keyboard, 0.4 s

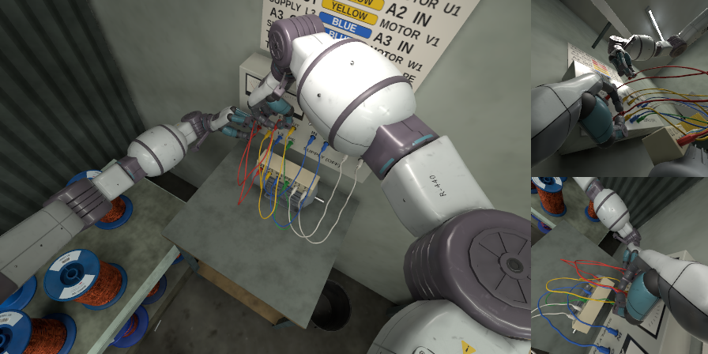R 76 519 487, 43 90 -8, -77 41 49, 0, tips 25 44 134, 27 70 135, 9 56 79. L 24 647 582, 95 17 -24, -16 99 6, 0, tips 27 -43 134, 33 -70 136, 9 -55 79. Base. Camera 879, 7 85 53, 100 -8 0

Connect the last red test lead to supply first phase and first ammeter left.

L> a1 s11 i1 e1 l1 z5 thumb -1 4 0 index -2 -5 0 middle 0 1 4
